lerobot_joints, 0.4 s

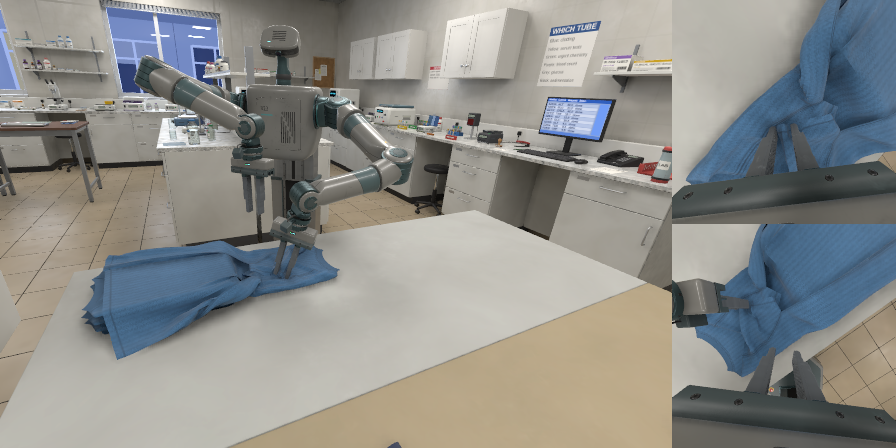R joints 106 6 -113 101 -78 67 -80, 530 58 184, 0 0 -100, -19 -98 0, 32. L joints 67 40 -83 91 -97 70 49, 634 183 27, 1 -28 -96, 1 -96 28, 26. Torso joints 749. Base. Camera 1466 484 555, -91 -15 -38, -18 98 4
{"right_j1.pos": 105.8, "right_j2.pos": 6.3, "right_j3.pos": -112.7, "right_j4.pos": 100.8, "right_j5.pos": -77.5, "right_j6.pos": 67.1, "right_j7.pos": -80.1, "right_grip.pos": 25, "left_j1.pos": 67.3, "left_j2.pos": 40.0, "left_j3.pos": -83.1, "left_j4.pos": 90.6, "left_j5.pos": -97.3, "left_j6.pos": 69.9, "left_j7.pos": 49.0, "left_grip.pos": 20, "t1.pos": 748.8, "forward.pos": 0.0, "left.pos": 0.0, "turn_left.pos": 0.0}

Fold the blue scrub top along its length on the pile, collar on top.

{"right_j1.pos": 106.3, "right_j2.pos": 6.4, "right_j3.pos": -112.8, "right_j4.pos": 100.8, "right_j5.pos": -76.9, "right_j6.pos": 67.0, "right_j7.pos": -76.3, "right_grip.pos": 25, "left_j1.pos": 68.6, "left_j2.pos": 40.7, "left_j3.pos": -83.0, "left_j4.pos": 91.6, "left_j5.pos": -96.6, "left_j6.pos": 71.4, "left_j7.pos": 46.4, "left_grip.pos": 20, "t1.pos": 748.8, "forward.pos": -0.1, "left.pos": 0.2, "turn_left.pos": 0.0}
